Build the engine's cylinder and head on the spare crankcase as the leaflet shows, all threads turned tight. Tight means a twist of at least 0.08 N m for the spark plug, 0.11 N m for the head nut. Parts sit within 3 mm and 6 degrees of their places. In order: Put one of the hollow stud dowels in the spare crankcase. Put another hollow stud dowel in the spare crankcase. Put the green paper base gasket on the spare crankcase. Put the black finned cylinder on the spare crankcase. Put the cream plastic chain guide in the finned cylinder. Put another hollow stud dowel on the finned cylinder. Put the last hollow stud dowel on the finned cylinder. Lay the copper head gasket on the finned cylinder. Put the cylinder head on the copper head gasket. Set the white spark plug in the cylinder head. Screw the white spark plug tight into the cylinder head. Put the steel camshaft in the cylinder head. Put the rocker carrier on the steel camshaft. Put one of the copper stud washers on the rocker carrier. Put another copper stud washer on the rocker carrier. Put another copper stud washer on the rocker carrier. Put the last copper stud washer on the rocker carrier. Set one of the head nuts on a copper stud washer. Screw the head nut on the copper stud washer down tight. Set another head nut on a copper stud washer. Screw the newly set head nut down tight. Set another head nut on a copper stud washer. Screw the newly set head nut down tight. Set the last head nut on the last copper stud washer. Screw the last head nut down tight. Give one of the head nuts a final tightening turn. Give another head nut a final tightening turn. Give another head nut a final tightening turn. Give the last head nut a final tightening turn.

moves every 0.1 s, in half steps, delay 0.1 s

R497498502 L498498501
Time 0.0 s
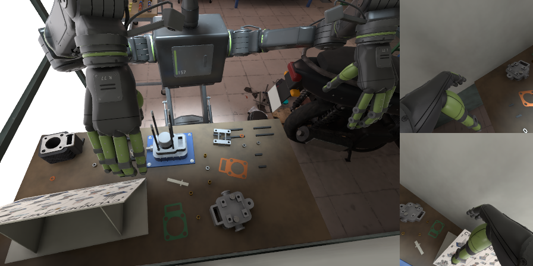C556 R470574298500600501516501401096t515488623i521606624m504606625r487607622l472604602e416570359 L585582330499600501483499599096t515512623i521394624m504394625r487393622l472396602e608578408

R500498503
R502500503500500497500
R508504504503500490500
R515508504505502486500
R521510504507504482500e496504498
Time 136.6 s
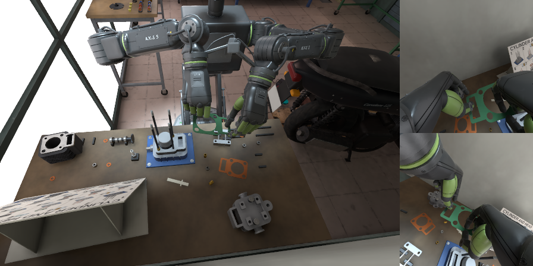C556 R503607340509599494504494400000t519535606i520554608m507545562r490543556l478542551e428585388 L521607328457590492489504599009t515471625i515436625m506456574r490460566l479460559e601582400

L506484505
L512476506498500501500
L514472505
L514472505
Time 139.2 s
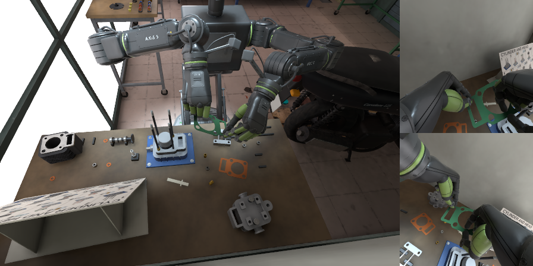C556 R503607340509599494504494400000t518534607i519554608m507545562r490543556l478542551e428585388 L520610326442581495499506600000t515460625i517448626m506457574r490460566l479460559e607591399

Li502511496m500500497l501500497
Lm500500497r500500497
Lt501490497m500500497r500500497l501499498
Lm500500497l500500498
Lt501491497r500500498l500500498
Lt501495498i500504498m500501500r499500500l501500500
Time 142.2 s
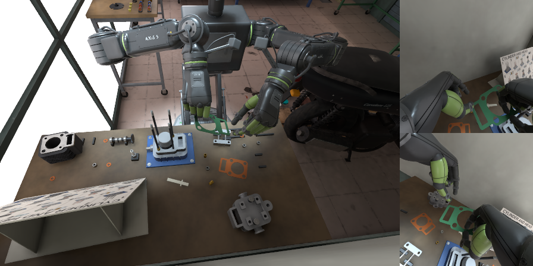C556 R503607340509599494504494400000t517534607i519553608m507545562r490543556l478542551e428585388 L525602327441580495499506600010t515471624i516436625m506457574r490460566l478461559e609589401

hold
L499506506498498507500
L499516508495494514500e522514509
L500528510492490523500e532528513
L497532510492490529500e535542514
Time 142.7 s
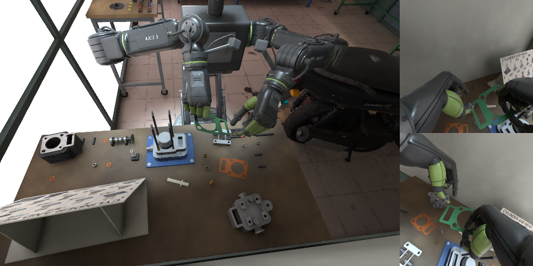C556 R503607340509599494504494400000t517534607i519553608m507545562r490543556l478542551e428585388 L524605327437577492497507600010t515471624i516436625m506457574r490460566l478461559e612590402

L490532507494492522500e518536504
L482524503497496512500t500496500i500504500e503522498
L481516502
L486512501498500501500i500504500
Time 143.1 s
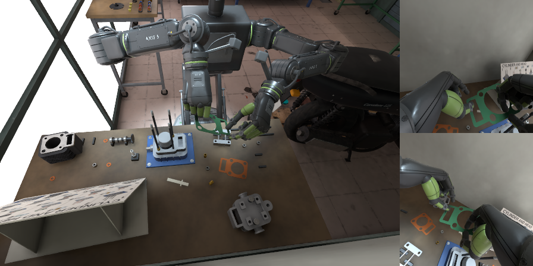C556 R504607340509599494504494400000t517534607i519553608m507545562r490543556l478542551e428585388 L522611328426566485489510599009t515470624i516436625m506457574r490460566l478461559e616597403

Lt500497500i500505500
hold
Lt500497500i501505500
Lt500497500i501505500
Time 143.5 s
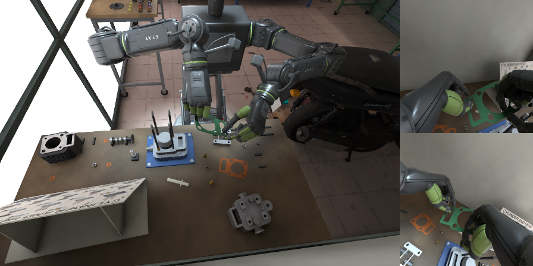C556 R503607340509599494504494400000t517534607i519553608m507545562r490543556l478542551e428585388 L520612328426565485489511599002t515466624i516442626m506457574r490460566l478461559e615598403

Li501505500
L498498501t499497500i500505499
Lt499497500
L500498503t500497501
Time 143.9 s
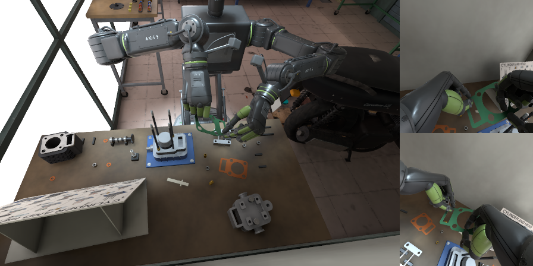C556 R504607341509599494504494400000t517534607i519554609m507545562r490543556l478542551e428585388 L520612328426565485489511599000t515463624i517447626m506457574r490460566l478461559e615598403

Lt500496500i500501500
Lt500495500
Lt501496499i501504499
Lt501492497i502509497m500500498r500500498l501499498
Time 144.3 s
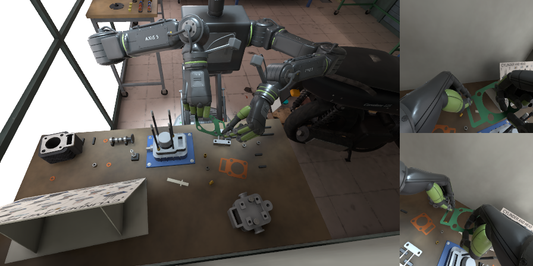C556 R504607341509599494504494400000t517534607i519554609m507545562r490543556l478542551e428585388 L520612328426565485489511599000t515460625i516448626m506457574r490460566l478461559e615598403

Lt501490496i502512496m500500497r500500497
Lm500500497l501500497
Li501510496m500500497r500500497l500500498
Lt501495499i501504499m500500497r500500497l500500498
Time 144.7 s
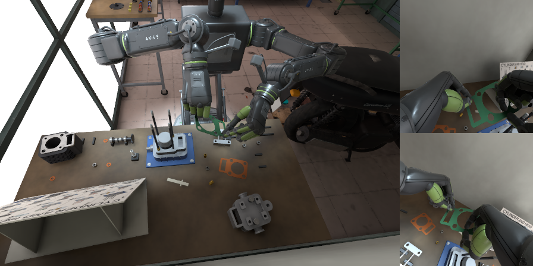C556 R504607340509599494504494400000t517534607i519554609m507545562r490543556l478542551e428585388 L520612328426565485489511599000t515459624i517450625m506456571r490460563l479460557e615598403

Lt500496499i500501500m500500497l500500498
Lt500496499i500499500m500500499r499499500l500499500
Lt501494498i501502499m500500502r499499501l500500501
Li501504498m500500502
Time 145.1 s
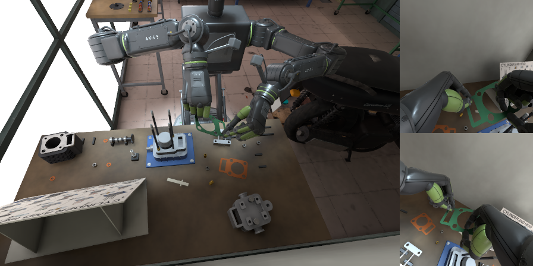C556 R504607340509599494504494400000t517534607i519554609m507545562r490543556l478542551e428585388 L520612328426565485489511599000t514460625i517449626m506456568r490460561l479460555e615598403

Lt501499499i500501500m500500502r500500501
Lt500507500i498492501m500500503r500500502l500500502
Lt500512500i498487500m500500504r500501503
Lt500511500r500500502
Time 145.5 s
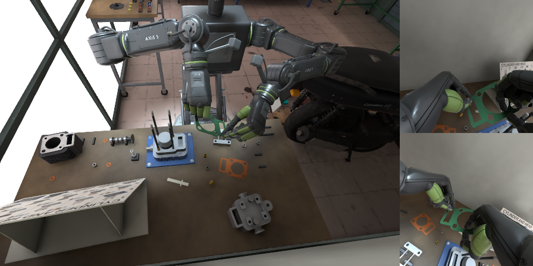C556 R504607340509599494504494400000t517534607i519554609m507545562r490543556l478542551e428585388 L520612328426565485489511599000t515460624i516446626m506457571r490459563l478460557e615598403

Lr500500502l500500501
hold
hold
Lr500500501l501500501
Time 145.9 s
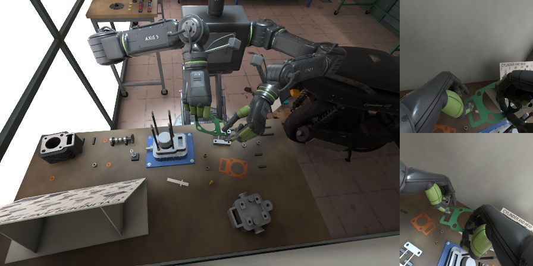C556 R504607340509599494504494400000t517534607i519554609m507545562r490543556l478542551e428585388 L520612328426565485489511599011t515471624i515435626m506456574r490460565l478460559e615598403

hold
Ll501501501
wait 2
L505494504
L511488504
L516482505t500499501
L520478507
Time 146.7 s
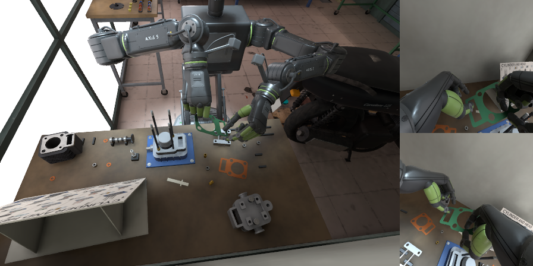C556 R503607340509599494504494400000t517534607i519554609m507545562r490543556l478542551e428585388 L521611328426565485489511599011t515471624i515435626m506456574r490460566l479461560e616598403

L520478507t500499500
L518482507
L514488505
L508490504501498502500
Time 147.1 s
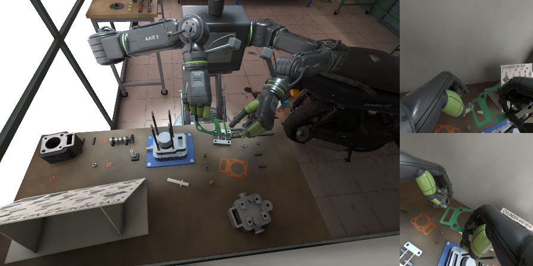C556 R504607341509599494504494400000t517534607i519554609m507545562r490543556l478542551e428585388 L526607329426565485489511599010t515470624i515435626m506456574r490460566l479461560e619597405

L504494502
hold
L501498502
hold
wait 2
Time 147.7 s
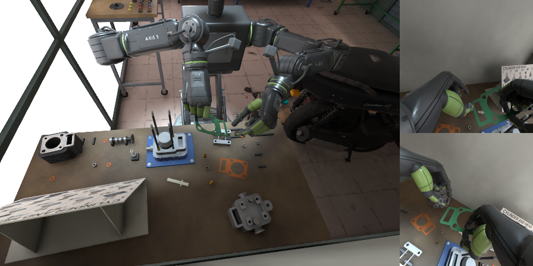C556 R504607340509599494504494400000t517534607i519554609m507545562r490543556l478542551e428585388 L527607329426565484488510599010t515470624i515435626m506456574r490460566l479461560e619596406

L499498506t500512500i500488500
L499500508500502503500t500524500i500476500
L497502512501502504500t500526500i500474500
L497506512502502506500
L496506515502502506500
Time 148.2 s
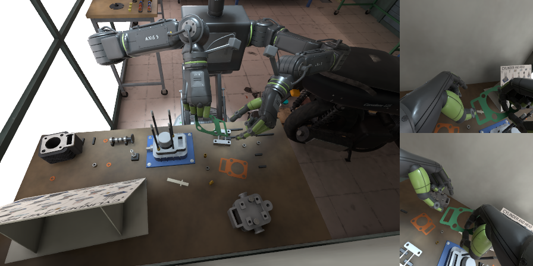C556 R504607341509599494504494400000t517534607i519554609m507545562r490543556l478542551e428585388 L527607330424564485489510599040t515490625i515414626m506456574r490460566l479461560e620597406

L496506515502502506500i500499499
R500498503 L496504515502502506500
L497504512502500506500
L497504512501500504500
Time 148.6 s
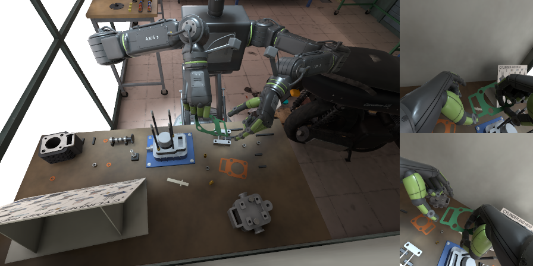C556 R504607341509599494504494400000t517534607i519554609m507545562r490543556l478542551e428585388 L526608333421560487490508599052t515499624i515408625m506456574r490460566l479461560e622599407

L497504512501502504500
L497502510
L499500506
hold
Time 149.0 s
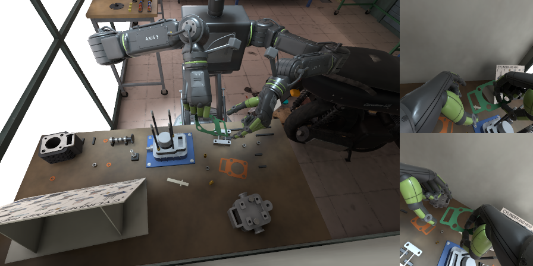C556 R504607341509599494504494400000t517534607i519554609m507545562r490543556l478542551e428585388 L525609335419558488490507599052t515499624i515408625m506456574r490460566l479461560e623601408

L500500503
L500500503500500503500
L500498503
L500496503500500500500
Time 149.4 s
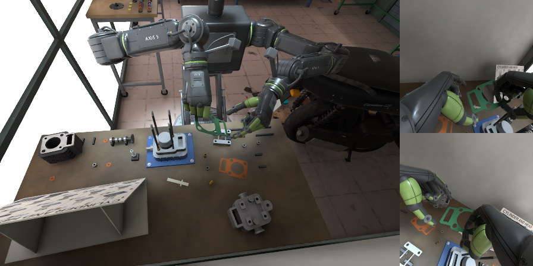C556 R504607341509599494504494400000t517534607i519554609m507545562r490543556l478542551e428585388 L525610335419557488490506599052t515499624i515408625m506456574r490460566l479461560e623601408

hold
hold
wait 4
L494502502
L488506501
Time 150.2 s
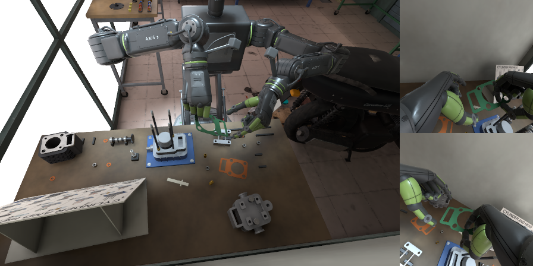C556 R504607341509599494504494400000t517534607i519554609m507545562r490543556l478542551e428585388 L525610335419557488490506599052t515499624i515408625m506456574r490460566l479461560e623601408

L483510500e491500492
L477514500e486498488
L477512500
L482510499t500494500i500507500
